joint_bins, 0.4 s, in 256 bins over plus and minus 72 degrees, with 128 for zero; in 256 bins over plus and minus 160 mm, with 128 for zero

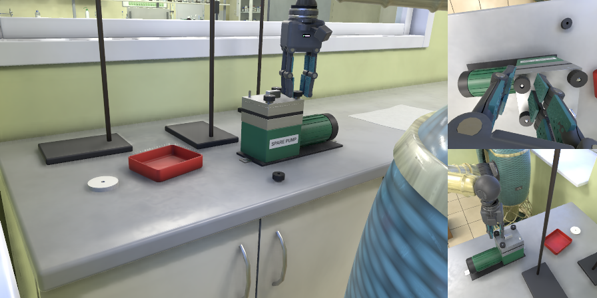R joints 141 56 56 105 -62 -94 -115, 664 -345 170, 1 0 -100, 40 92 0, 32. Torso joints 446. Camera 33 302 320, 77 -54 -32, -57 -82 2

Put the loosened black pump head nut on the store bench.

135 125 119 127 133 131 194 74 128
